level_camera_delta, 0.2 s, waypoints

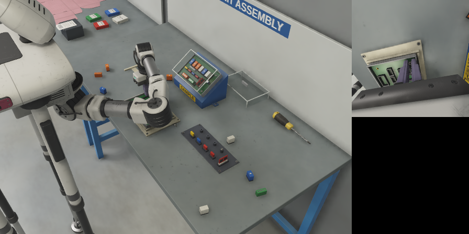R -142 1005 1258, 0 100 0, 84 0 55, 8. Base. Camera 1044, -1 68 74, 100 1 0

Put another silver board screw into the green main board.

R499485500500500500508 B500500500
